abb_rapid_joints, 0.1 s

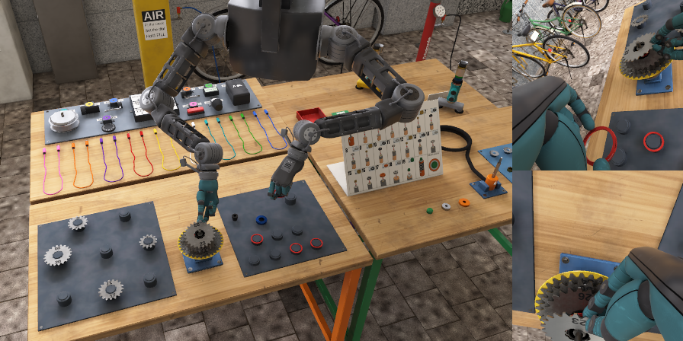R joints 40 32 -61 96 22 -63 -125, 631 -122 127, 96 10 -26, -27 7 -96, 0, tips 15 39 124, 23 50 125, 7 52 125, -10 43 56. L joints 70 50 -84 113 48 -58 46, 536 120 204, 1 0 -100, -90 43 -1, 23, tips 16 -20 107, 17 -72 108, 6 -44 63, -10 -43 57. Torso joints 458. Base. Camera 1690 255 1303, -74 -14 -65, -20 98 2
T_ROB_R: MoveAbsJ [39.6,31.8,-60.5,95.7,22.4,-63.5,-124.7], vmax, fine, tool0;
T_ROB_R: g_MoveTo 0.0;
T_ROB_R: Set_thumb [14.8,39.4,124.0];
T_ROB_R: Set_index [23.0,49.6,125.5];
T_ROB_R: Set_middle [7.1,51.6,124.9];
T_ROB_R: Set_ring [-10.0,43.3,56.0];
T_ROB_L: MoveAbsJ [70.0,49.9,-84.2,112.9,48.3,-57.8,45.9], vmax, fine, tool0;
T_ROB_L: g_MoveTo 22.8;
T_ROB_L: Set_thumb [16.1,-20.2,107.1];
T_ROB_L: Set_index [16.6,-72.0,107.9];
T_ROB_L: Set_middle [6.3,-44.2,63.3];
T_ROB_L: Set_ring [-10.0,-43.0,56.6];
Set_torso [457.7];
Set_base [0.0,0.0,0.0];

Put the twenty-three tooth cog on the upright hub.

T_ROB_R: MoveAbsJ [39.1,32.2,-60.6,96.3,21.9,-63.5,-124.2], vmax, fine, tool0;
T_ROB_R: Set_thumb [18.7,64.2,113.0];
T_ROB_R: Set_index [20.0,37.7,120.6];
T_ROB_R: Set_middle [5.7,42.6,120.3];
T_ROB_L: g_MoveTo 7.5;
T_ROB_L: Set_thumb [16.3,-26.6,105.3];
T_ROB_L: Set_index [17.6,-64.5,105.5];
T_ROB_L: Set_middle [6.3,-44.2,63.2];
T_ROB_L: Set_ring [-9.9,-43.0,56.5];
